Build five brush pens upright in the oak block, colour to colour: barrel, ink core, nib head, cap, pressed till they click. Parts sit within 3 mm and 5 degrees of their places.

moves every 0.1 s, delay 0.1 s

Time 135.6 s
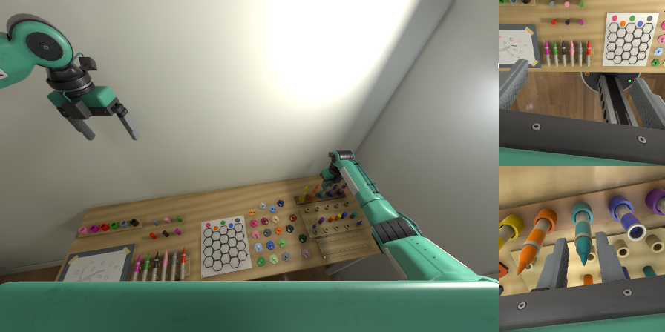C548 R606698388500600500599500516030e607628296 L412578348500600500600500499110e350537279 E500549

R501492500
R501484499
R501471498
R501463497
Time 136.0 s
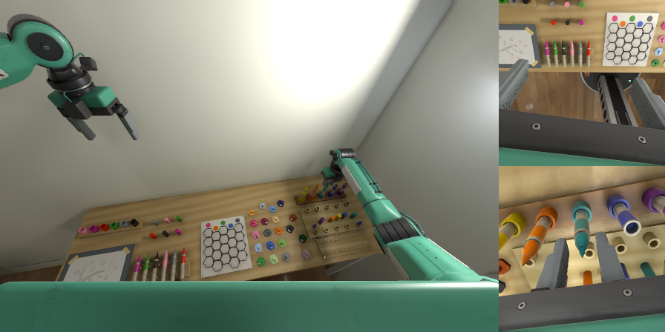C549 R606694388500600500599500516030e608628295 L412578348500600500600500499110e350537278 E500549

R507469491
R515484483
R522503474
R527516469
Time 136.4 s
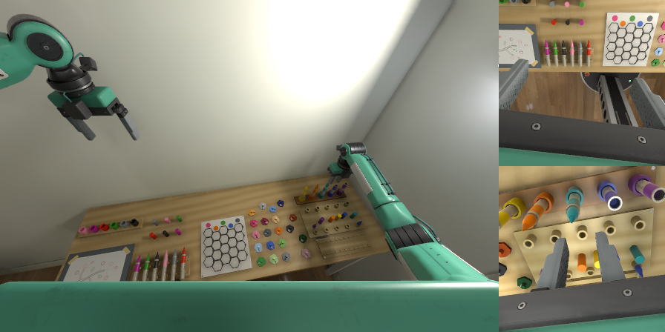C548 R611683383500600500599500516030e615627291 L412578348500600500600500499110e350537279 E500549

R530522465
R529522465
R529523465
R529523466
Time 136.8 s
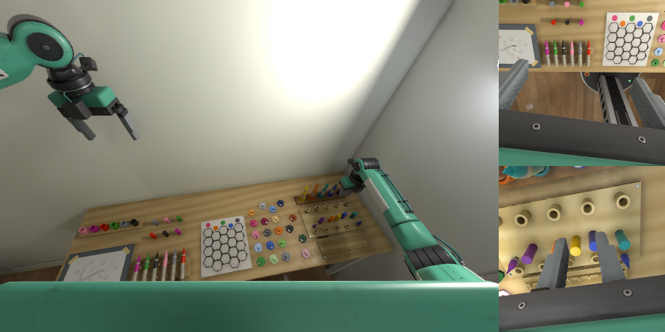C548 R623693369500600500599500517030e622630277 L412578348500600500600500499110e349537279 E500549

R530522466
R529522466
R528521466
R526520468
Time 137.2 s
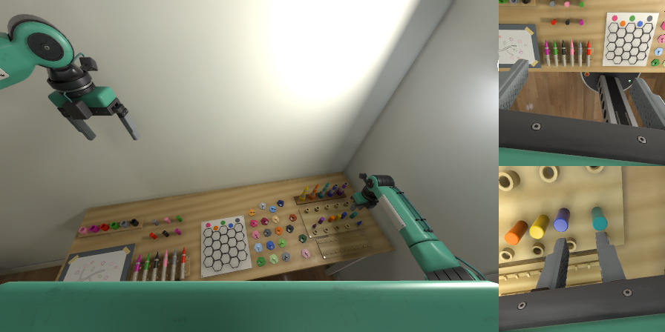C548 R635703355500600500599500516030e628630264 L412578348500600500600500499110e350537279 E500549

R520514476
R512509485
R506503493
hold
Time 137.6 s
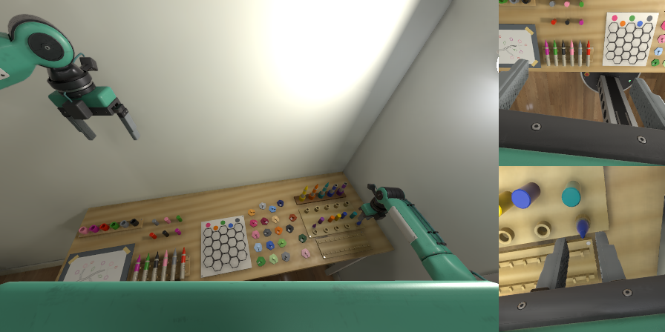C548 R643709346500600500599500516030e631630257 L412578348500600500600500499110e349537279 E500549

hold
hold
R499507499
R499516499
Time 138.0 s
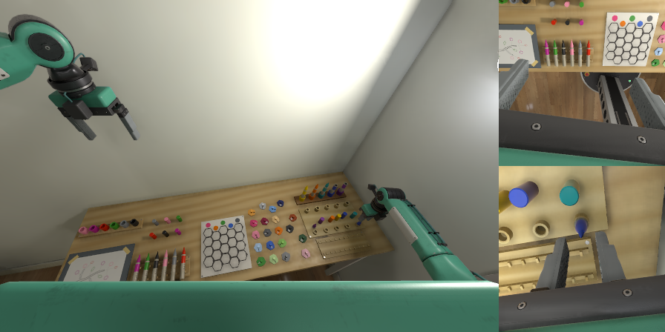C548 R643709346500600500599500516030e632630256 L412578348500600500600500499110e350537279 E500549

R500524499
R500526500
R499520499
R500510498
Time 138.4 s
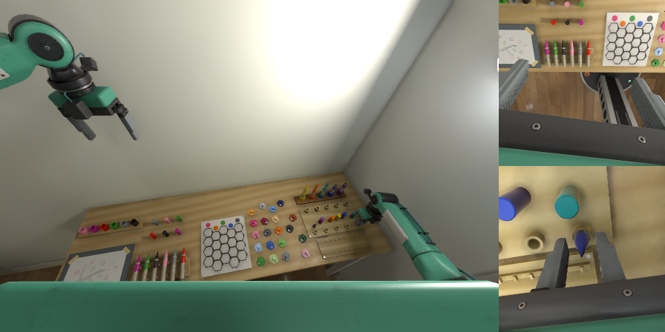C548 R643719346499600500599501516030e628632259 L412578348500600500600500499110e350537279 E500549

R500503499
hold
hold
R500499499500500500479
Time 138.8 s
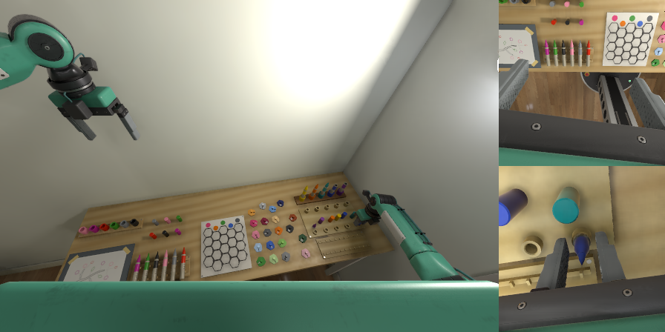C548 R643721346500600500599500516030e627633260 L412578348500600500600500499110e350537279 E500549

hold
hold
hold
R500498499
R500492499
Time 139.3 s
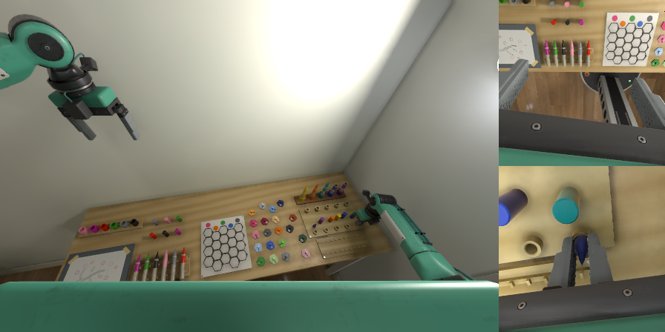C548 R643721346500600500599500516014e627633260 L412578348500600500600500499110e350537279 E500549

R500484499
R499471500
R498460501
R496455509
